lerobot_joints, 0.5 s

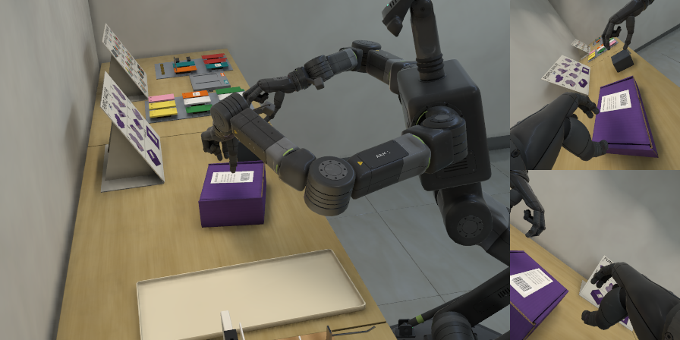R joints 105 70 -85 134 36 -53 67, 520 -191 1002, 55 17 -82, 78 24 57, 52, tips 15 13 125, 24 80 125, 7 80 126, -10 40 66, -21 39 59. L joints 94 40 -65 87 102 -68 -18, 573 103 977, 3 -18 -98, -45 88 -17, 52, tips 15 -13 124, 24 -80 125, 6 -80 125, -10 -40 66, -21 -39 60. Torso joints 183. Base. Camera 319 1759 1643, 10 -92 -38, -99 -8 -8
{"right_j1.pos": 104.5, "right_j2.pos": 70.2, "right_j3.pos": -84.9, "right_j4.pos": 134.1, "right_j5.pos": 36.2, "right_j6.pos": -52.6, "right_j7.pos": 67.5, "right_grip.pos": 55, "right_thumb_x.pos": 15.0, "right_thumb_y.pos": 13.1, "right_thumb_z.pos": 124.9, "right_index_x.pos": 24.1, "right_index_y.pos": 80.4, "right_index_z.pos": 125.5, "right_middle_x.pos": 6.8, "right_middle_y.pos": 80.5, "right_middle_z.pos": 125.7, "right_ring_x.pos": -10.2, "right_ring_y.pos": 40.2, "right_ring_z.pos": 65.8, "right_little_x.pos": -21.2, "right_little_y.pos": 39.5, "right_little_z.pos": 59.1, "left_j1.pos": 94.2, "left_j2.pos": 40.2, "left_j3.pos": -64.5, "left_j4.pos": 86.7, "left_j5.pos": 101.8, "left_j6.pos": -67.8, "left_j7.pos": -17.6, "left_grip.pos": 54, "left_thumb_x.pos": 15.1, "left_thumb_y.pos": -13.4, "left_thumb_z.pos": 124.1, "left_index_x.pos": 23.9, "left_index_y.pos": -80.1, "left_index_z.pos": 125.3, "left_middle_x.pos": 6.0, "left_middle_y.pos": -80.3, "left_middle_z.pos": 125.0, "left_ring_x.pos": -9.8, "left_ring_y.pos": -40.5, "left_ring_z.pos": 66.2, "left_little_x.pos": -21.0, "left_little_y.pos": -38.7, "left_little_z.pos": 60.1, "t1.pos": 183.4, "forward.pos": 0.0, "left.pos": 0.0, "turn_left.pos": 0.0}

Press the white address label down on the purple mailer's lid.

{"done": true}
